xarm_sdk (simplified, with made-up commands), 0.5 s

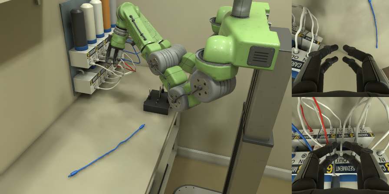R 680 -323 1091, 50 -1 -87, 1 100 0, 14, tips 19 -14 147, 18 16 147, -18 14 147, -18 -14 147. L 586 -87 1132, 28 17 -94, -54 84 0, 11, tips 18 14 146, 18 -13 146, -18 -13 146, -18 14 147. Base. Camera 62 1002 1691, 25 -81 -54, -95 -31 1
right.set_servo_cartesian([679.7, -323.4, 1090.9, -179.7, 30.0, 179.4])
right.set_gripper_position(93)
right.move_thumb(18.5, -13.6, 146.6)
right.move_index(18.4, 16.1, 147.3)
right.move_middle(-18.4, 13.6, 146.5)
right.move_ring(-18.4, -13.6, 146.6)
left.set_servo_cartesian([586.3, -86.7, 1132.0, -179.8, 19.1, -147.5])
left.set_gripper_position(72)
left.move_thumb(18.1, 13.5, 146.0)
left.move_index(18.4, -13.2, 146.1)
left.move_middle(-18.4, -13.4, 146.4)
left.move_ring(-18.4, 13.8, 146.5)
base.move(0.0, 0.0, 0.0)

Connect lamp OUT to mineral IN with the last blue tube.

right.set_servo_cartesian([630.8, -254.2, 1104.6, -179.0, 23.2, 155.4])
right.set_gripper_position(78)
right.move_thumb(18.5, -13.5, 146.7)
right.move_index(18.4, 14.5, 146.8)
right.move_middle(-18.4, 13.5, 146.4)
right.move_ring(-18.4, -13.6, 147.1)
left.set_servo_cartesian([583.4, 35.4, 1077.5, -179.8, 14.7, -139.9])
left.move_index(18.4, -13.1, 146.1)
left.move_middle(-18.4, -13.4, 146.3)
left.move_ring(-18.4, 13.5, 146.3)
base.move(0.1, 0.1, 0.0)
